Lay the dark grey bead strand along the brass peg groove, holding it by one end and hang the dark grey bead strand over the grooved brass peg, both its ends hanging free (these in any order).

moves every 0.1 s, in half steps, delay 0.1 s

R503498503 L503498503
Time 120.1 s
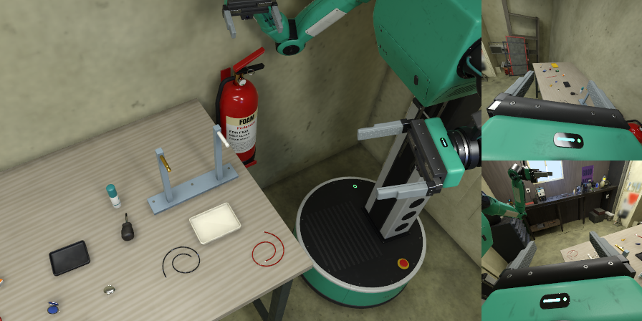C553 R509672479523519405403496476110e542738561 L549646358401515492492500600110e654711338

L499504504
L490512507499502499500
L473530510499506496500
L458548512499508493500
L444566518500510492500
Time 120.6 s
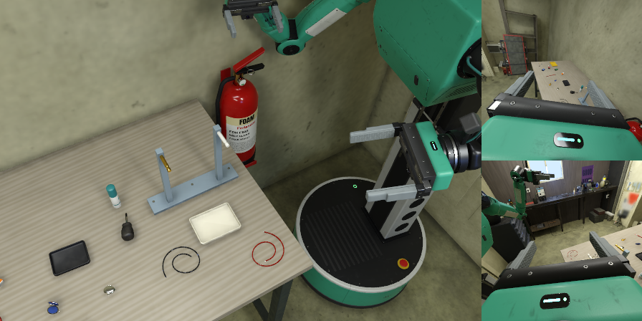C553 R509672479523519405403496476110e542738561 L545650359402517495495501600110e654712339

L437576522498512490500
L431584522498512490500
L431586522498512490500
L432586523498512487500
L432586523498514487486
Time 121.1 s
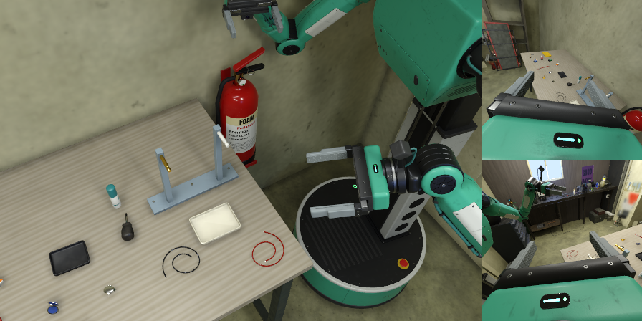C553 R509672479523519405403496476110e542738561 L527672364403526504505502600110e649717341

L432586523498514490500
L434588522498512490482
L437588522498512490500
L437588522497512489488
L438590523497512489500
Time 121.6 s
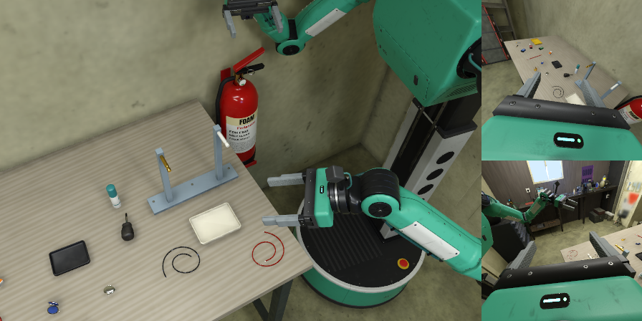C553 R509672479523519405403496476110e542738562 L509695369408535515516502599074e639722345

L437590522498512490489
L439592522498512490500
L439590522498510490488
L442590522496510490500
L444592520497510489488
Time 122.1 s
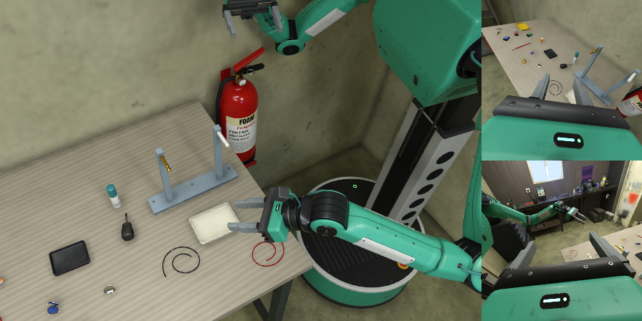C553 R509672479523519405403496476110e542738562 L492719375413544523526502596049e628727351

L445594519498510490500
L446596520498510490488
L448596522497510492500
L451596519496510490490
L454598519496510490500
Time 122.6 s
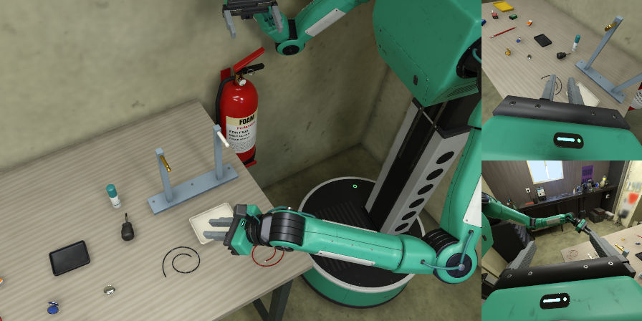C553 R509672479523519405403496476110e542738562 L477745380420552530536501593016e615731358

L455598517498508490500
L459602519498508490500
L462600516497508492500
L469592514496508493500
L478582512
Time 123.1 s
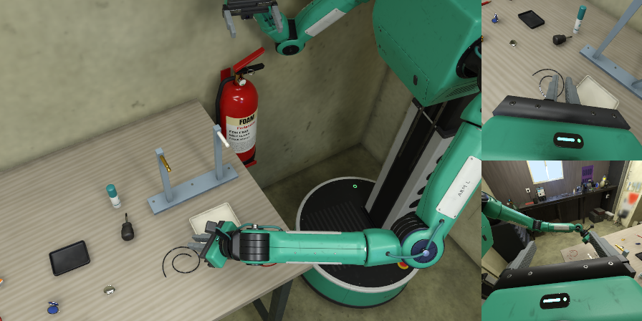C553 R509672479523519405403496476110e542738562 L466771384428560535544500590015e600732367

L486562509
L494542506
R503498500 L497520503
hold
hold
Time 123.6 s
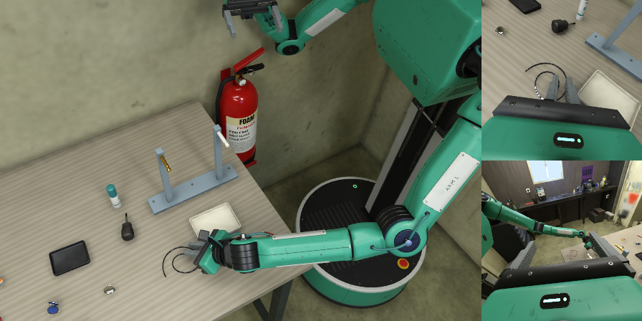C553 R509672479523519405403496476110e542738562 L462784386429561535545500590015e593733374

hold
hold
hold
L503494500
hold
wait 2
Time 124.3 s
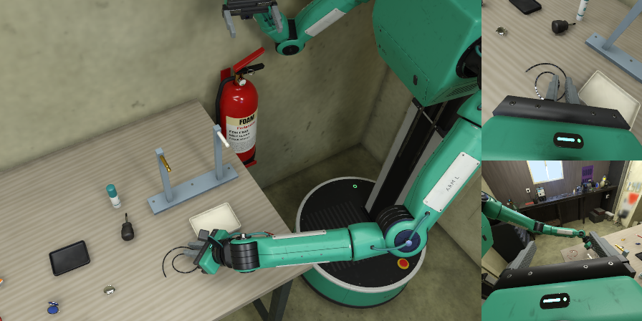C553 R509672479523519405403496476110e542738562 L462784386429561535544501590015e593732374

L501500499501500499500
L501504499
L499506499
L499508499
L499508499
L501506499
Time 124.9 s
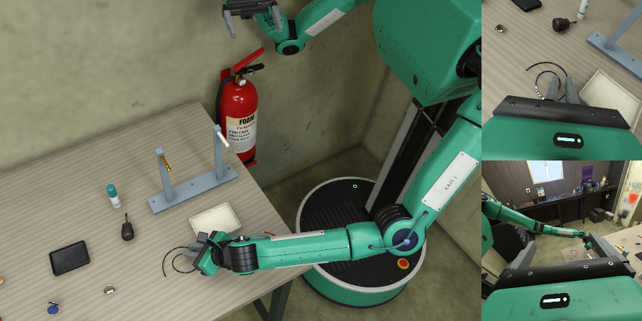C553 R509672479523519405403496476110e542738562 L462785386429561535544500590015e592732375

L501506499
L501508499
L500508500
L501508499
L501508499
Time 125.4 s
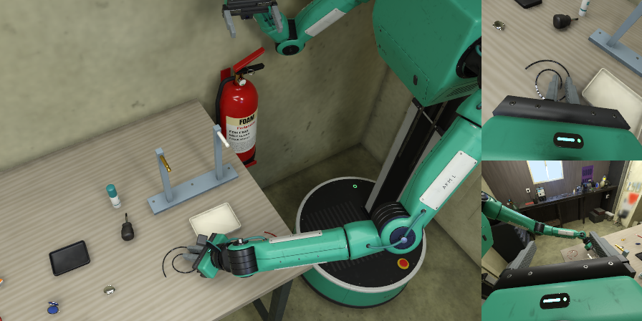C553 R509672479523519405403496476110e542738562 L461788385429561535544500590015e591732376

L503508500
L501508501
L501508501
L501510501
L501498501
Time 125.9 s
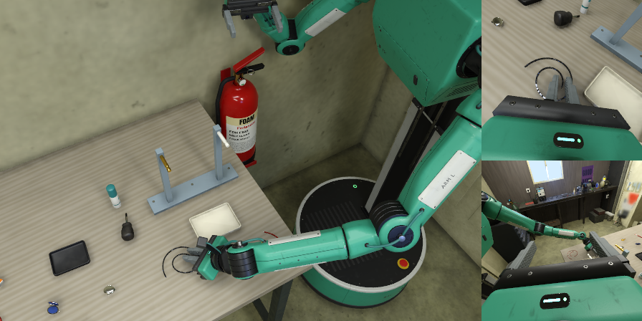C553 R509672479523519405403496476110e542738562 L461790385429561535544500590015e590732377

hold
hold
hold
hold
hold
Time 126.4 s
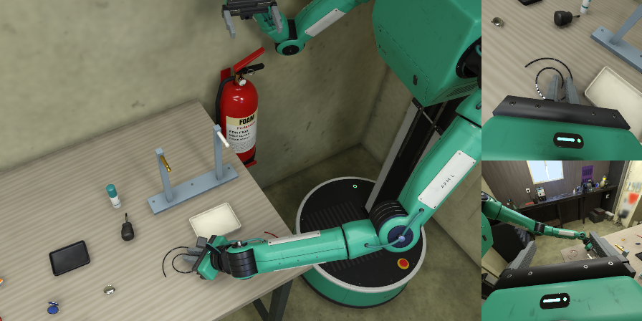C553 R508672479523519405403496476110e542738562 L461790385429561535544500590015e590732377

L503498503500500500485
hold
hold
L503498500
hold
hold
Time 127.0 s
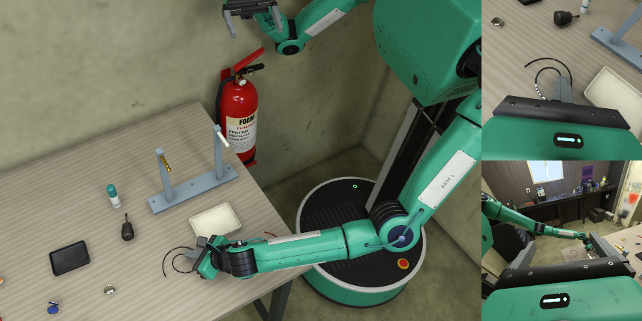C553 R509672479523519405403496476110e542738562 L461790385429561535544500590000e590732377

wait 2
L503486500
L500468500
L496442496
L489418492
L483400486500502500500
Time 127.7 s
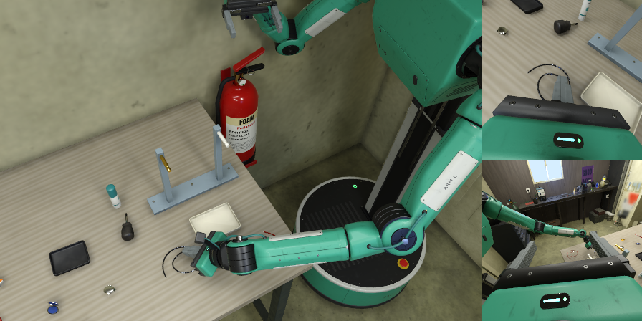C553 R508672479523519405403496476110e542738562 L460782385429561535544500590000e591731375

L474392483500504500500
L467388479500504500500
L464390476500506500500
L463388475500506500500
L464388476500506500500e449444495
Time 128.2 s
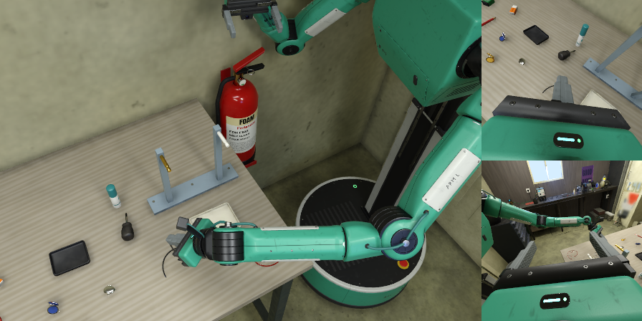C553 R508672479523519405403496476110e542738562 L452755379430561538548500588000e585721367

L467388479500506500500
L473390482500508500500
L481390487501508501500
L490394493501508501500
L497400497500508500500
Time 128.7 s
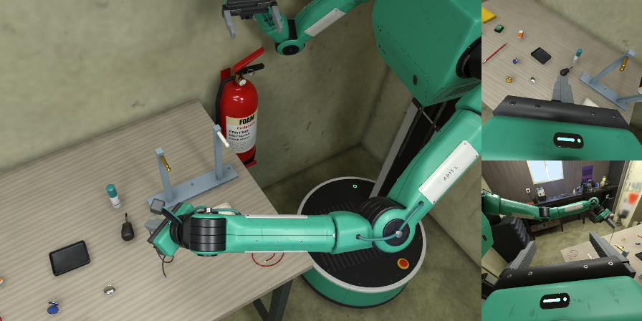C553 R508672479523519405403496476110e542738562 L445727375433561543553499585000e575706364

L501408499500510500500
L503416500500510500500
L503424503500510500500
L504430510500508500500
L504436518501508501500
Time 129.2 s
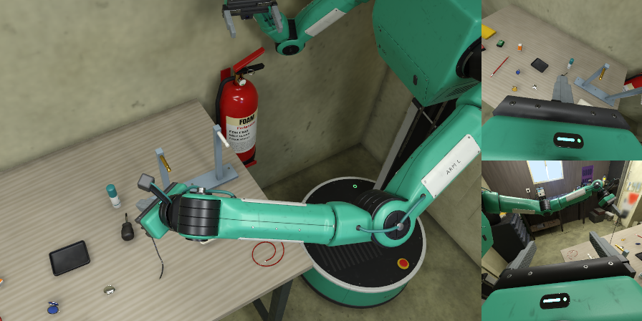C553 R509672479523519405403496476110e542738562 L444705375437561548560499580000e570695361

L505438530501508501500e479476510
L505440538499510501500e478478514
L505450549499510501500
L505462558500508500500
L505480572500506500500
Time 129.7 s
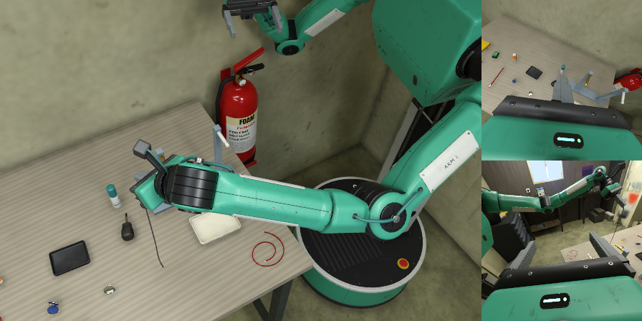C553 R509672479523519405403496476110e542738562 L445690384440560553566500575000e566689362

L505492578500506500500
L508498581501506501500
L507498579501506501500
L506498573500506500500
L505496564500504500500
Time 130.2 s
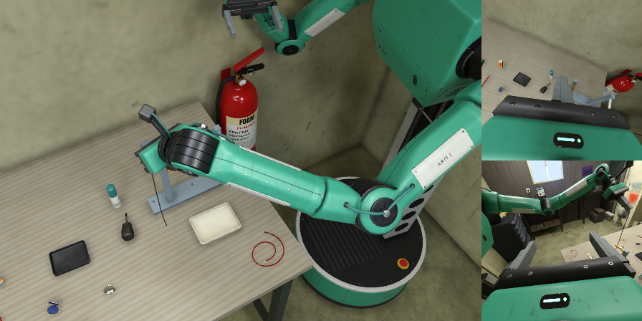C553 R509672479523519405403496476110e542738562 L446689404443560556570500571000e564691366

L506498551
L506498542
L506498531e489508520
L504498521500502500500e492506517
L503498511
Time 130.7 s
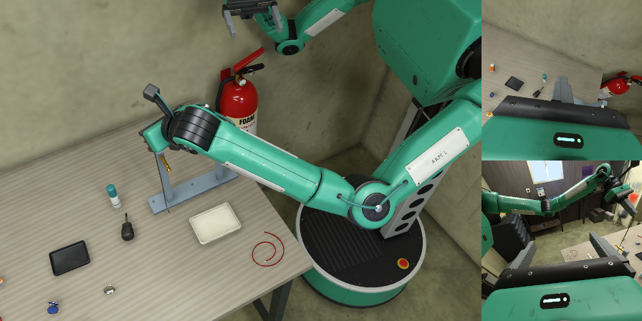C553 R509672479523519405403496476110e542738562 L446689416444560557571500570000e562693370

hold
hold
hold
hold
hold
